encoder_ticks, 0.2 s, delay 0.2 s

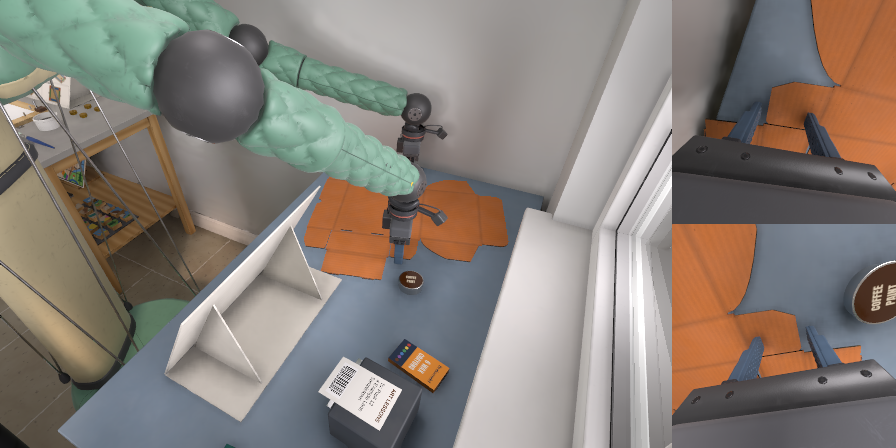R joints 70 18 -118 61 90 -48 62, 857 -110 14, 2 5 -100, -25 -97 -5, 60. L joints 46 13 -43 40 42 -75 -1, 941 228 14, -1 -6 -100, -25 -97 6, 60. Torso joints 927. Base. Camera 696 -820 700, 0 77 -64, 100 -4 -4
2847,2258,703,2741,3068,1502,2752,60,2569,2198,1558,2502,2527,1199,2042,60,927,0,0,2048

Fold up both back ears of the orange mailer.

2846,2257,708,2744,3067,1504,2754,60,2565,2199,1560,2515,2530,1190,2049,60,926,0,0,2048
